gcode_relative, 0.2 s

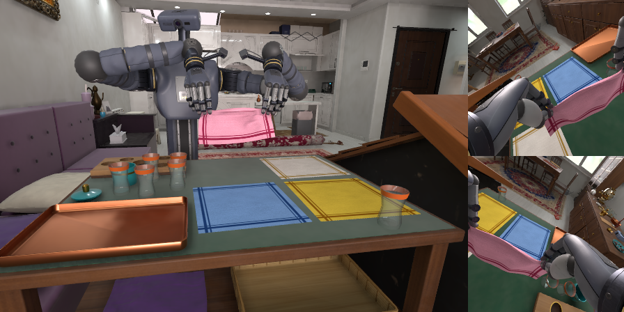R 523 -37 217, 6 15 -99, 97 -26 2, 0, tips 14 45 122, 19 56 125, 3 52 124, -13 50 122, -28 52 109. L 574 139 214, -2 -16 -99, -97 25 -2, 0, tips 15 -35 123, 21 -47 124, 4 -45 124, -13 -47 121, -28 -49 109. Base. Camera 1312 -272 286, -89 37 -26, 38 93 0

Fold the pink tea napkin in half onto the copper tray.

M100 (base) 9.1 0.0 0.0
